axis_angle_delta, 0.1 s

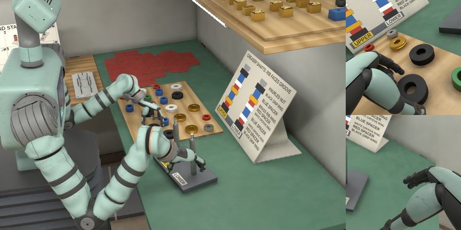R 440 -221 967, 0 34 -94, 100 0 0, 81, tips 13 -10 103, 18 89 104, 3 90 105. L 391 291 832, -5 -38 -93, -99 11 0, 43, tips 13 -2 105, 13 -77 106, 5 -37 62. Base. Camera 293 -1304 1765, 10 87 -49, 99 -15 -6

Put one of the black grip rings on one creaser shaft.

right position: 0.0 0.0 0.0; thumb: 0.0 0.0 0.0
left position: 0.0 0.1 -0.6; rotation: 0.64 -0.25 0.73 0.1; gripper: 3.9; thumb: 0.0 -0.3 0.0; index: 0.0 0.2 0.0; middle: 0.0 0.0 0.0
base: 0.0 0.0 0.0
